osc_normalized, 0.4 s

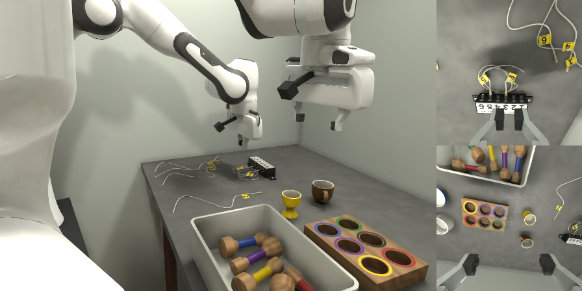R 595 -148 282, 0 0 -100, 0 100 0, 80. L 714 248 113, -1 0 -100, 16 99 0, 13. Camera 103 -526 404, 52 80 -29, 84 -55 1

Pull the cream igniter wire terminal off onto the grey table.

[0.000, 0.000, 0.000, 0.000, 0.000, 0.000, -1.00, 0.138, -0.066, -0.259, 0.008, -0.004, -0.040, 0.68]
